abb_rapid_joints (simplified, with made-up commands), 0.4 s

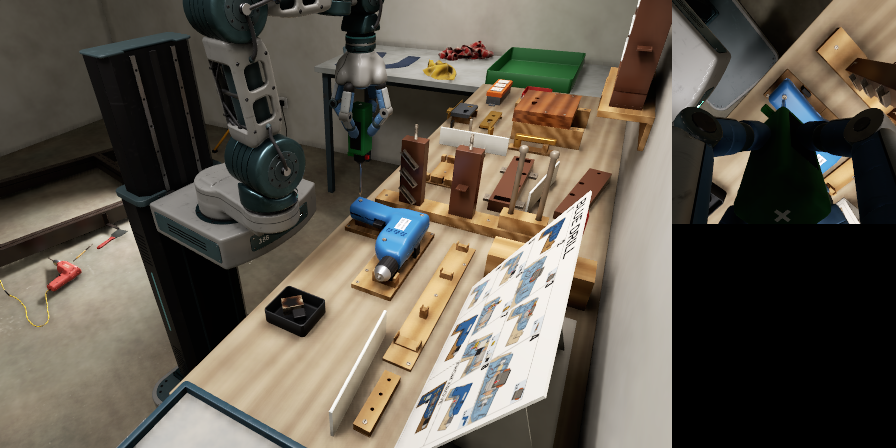R joints 9 -91 -15 114 -2 81 77, 259 225 257, -1 0 -100, 99 11 -1, 34, tips 0 -27 156, 26 0 156, 0 26 157, -27 0 156. Torso joints 575. Base. Camera 802 -539 624, -53 65 -55, 79 61 -3
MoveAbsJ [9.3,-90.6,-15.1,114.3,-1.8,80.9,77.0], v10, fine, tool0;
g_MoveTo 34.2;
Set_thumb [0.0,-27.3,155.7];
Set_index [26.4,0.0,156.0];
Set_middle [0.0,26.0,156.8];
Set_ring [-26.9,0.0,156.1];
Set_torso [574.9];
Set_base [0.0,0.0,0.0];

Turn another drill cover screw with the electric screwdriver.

MoveAbsJ [10.3,-81.9,-10.3,106.2,-2.9,84.3,68.4], v150, fine, tool0;
g_MoveTo 19.2;
Set_thumb [0.0,10.5,130.8];
Set_index [-25.3,0.0,111.1];
Set_middle [0.0,-27.5,108.6];
Set_ring [25.7,0.0,110.2];
Set_base [0.1,0.0,0.0];
